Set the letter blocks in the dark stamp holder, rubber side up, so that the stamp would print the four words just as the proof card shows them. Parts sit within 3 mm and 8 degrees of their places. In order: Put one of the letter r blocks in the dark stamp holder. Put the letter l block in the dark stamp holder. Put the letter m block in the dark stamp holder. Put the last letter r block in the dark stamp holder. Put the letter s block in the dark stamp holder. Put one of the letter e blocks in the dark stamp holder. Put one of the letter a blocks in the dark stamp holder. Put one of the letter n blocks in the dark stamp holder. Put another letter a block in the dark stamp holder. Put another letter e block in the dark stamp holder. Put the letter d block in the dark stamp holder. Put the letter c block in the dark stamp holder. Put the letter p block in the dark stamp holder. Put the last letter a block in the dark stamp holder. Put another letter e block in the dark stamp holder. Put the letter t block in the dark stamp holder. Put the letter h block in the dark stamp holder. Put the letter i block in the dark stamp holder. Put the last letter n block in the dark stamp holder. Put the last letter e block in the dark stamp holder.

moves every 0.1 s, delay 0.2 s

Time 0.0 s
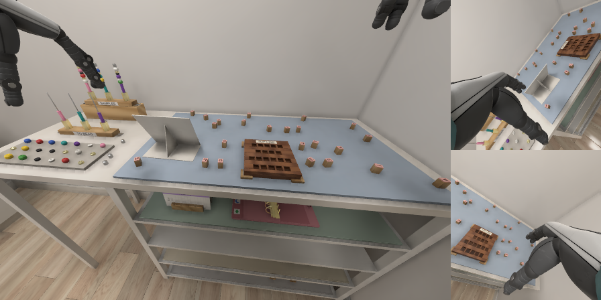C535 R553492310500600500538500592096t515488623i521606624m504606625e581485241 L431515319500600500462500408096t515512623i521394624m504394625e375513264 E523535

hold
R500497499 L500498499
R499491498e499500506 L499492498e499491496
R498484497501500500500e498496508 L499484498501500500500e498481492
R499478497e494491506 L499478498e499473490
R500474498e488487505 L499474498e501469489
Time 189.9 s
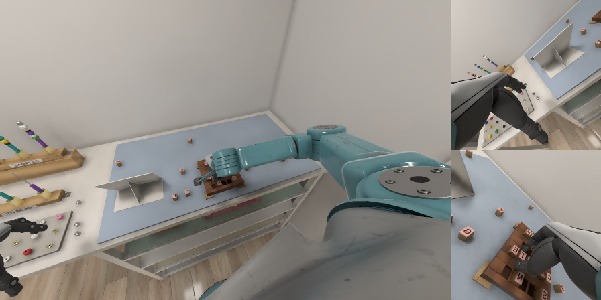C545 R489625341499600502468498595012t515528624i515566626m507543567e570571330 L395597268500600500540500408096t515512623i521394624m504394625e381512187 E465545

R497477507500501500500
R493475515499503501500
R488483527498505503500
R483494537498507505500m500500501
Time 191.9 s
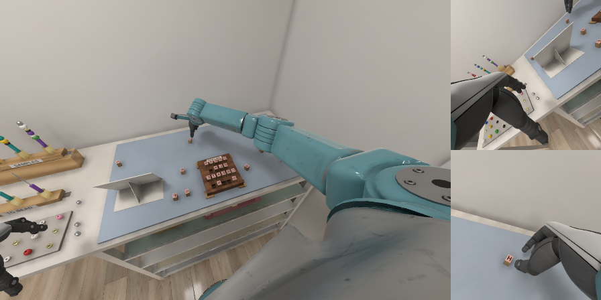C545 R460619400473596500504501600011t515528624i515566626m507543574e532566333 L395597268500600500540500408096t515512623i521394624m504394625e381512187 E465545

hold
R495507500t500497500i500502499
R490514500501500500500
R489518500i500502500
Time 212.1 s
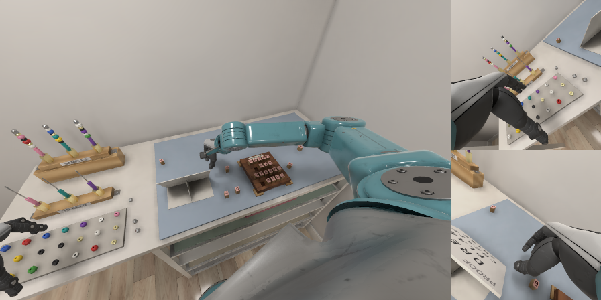C545 R482614351483598491460502592015t515525625i515568626m507544574e574565331 L395597268499600500540500408096t515512623i521394624m504394625e381512187 E465545

R448500523504492496500e444500505
R446500518504492496500e442497500
R445500512504492496500e441495496
R448500506504492496500
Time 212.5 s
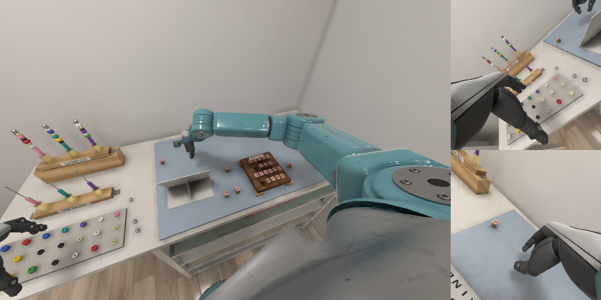C545 R460614362491599493449502586015t515525625i515568626m507544574e550565335 L395597268499600500540500408096t515512623i521394624m504394625e381512187 E465545

R454501502504493496500
R464504499504494498500
R474508497503496499500
R485509497502498499500
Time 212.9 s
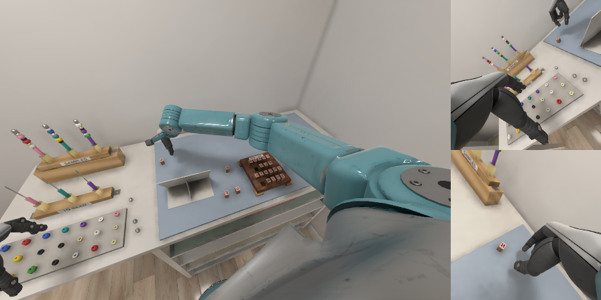C545 R438614366498600497440501580015t515525625i515568626m507544574e526563332 L395597268500600500540500408096t515512623i521394624m504394625e382512187 E465545

R492506498
R497504500
R499503500
hold
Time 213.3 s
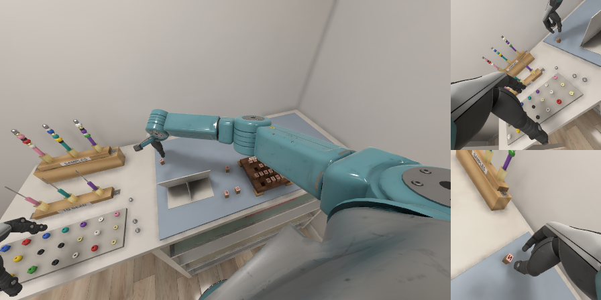C545 R431617365500600500437500577015t515525625i515568626m507544574e517563328 L395597268500600500540500408096t515512623i521394624m504394625e381512187 E465545

hold
hold
R498507498
R496515496
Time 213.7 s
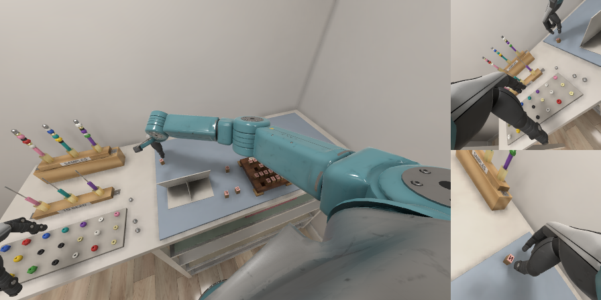C545 R430618365500600500437500577015t515525625i515568626m507544574e517563328 L395597268500600500540500408096t515512623i521394624m504394625e381512187 E465545

R496519496
R497519499
R498516499
R500512500
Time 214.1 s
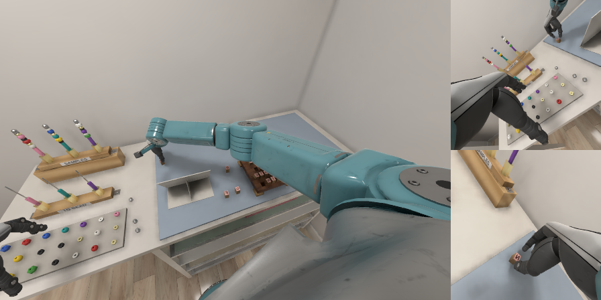C545 R429624364500600500437500577015t515525625i515568626m507544574e515566326 L395597268500600500540500408096t515512623i521394624m504394625e381512187 E465545

R500506500
hold
hold
Rt500504500i500497500
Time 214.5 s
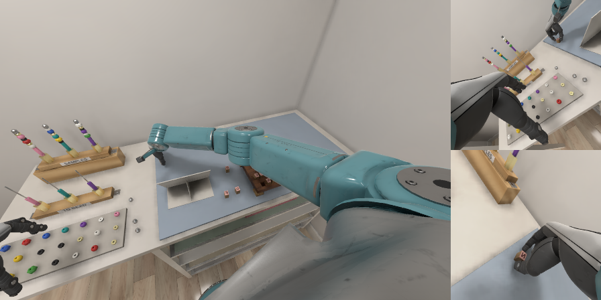C545 R429629364500600500437500577015t515525625i515568626m507544574e514568324 L395597268500600500540500408096t515512623i521394624m504394625e381512187 E465545

Rt500506500i500495500
Rt500506500i500495500
Rt500505500i500494500
Rt500505500i500494500
Rt500501499i500498499
Rt500507498i501493498m500500499
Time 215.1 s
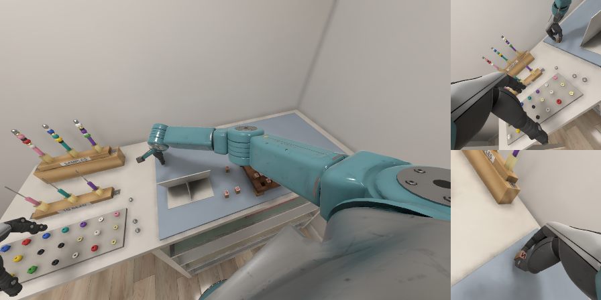C545 R429629364500600500437500577007t515531625i515563626m507544574e514568324 L395597268500600500540500408096t515512623i521394624m504394625e381512187 E465545

Rt501513496i502488496m500500497
R500499500t502517495i503485495
R500492500t502516495m500500497
R501486500t502516495i503484495m500500497
